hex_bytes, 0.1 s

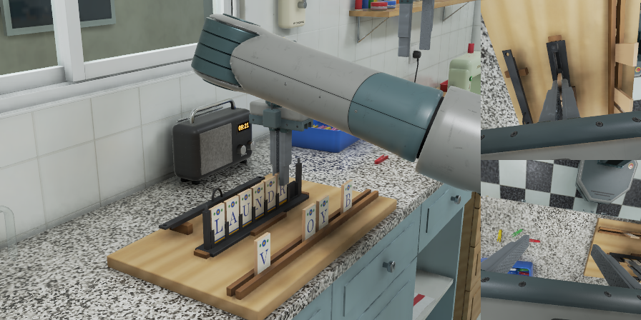R 409 193 1451, 0 100 0, -58 0 -82, 128. L 79 437 1231, 0 100 0, 81 0 -58, 6. Base. Camera 531, -1 30 95, 100 2 0

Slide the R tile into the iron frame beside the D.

80080080080080080000080D7FD806800800800FFF800800800
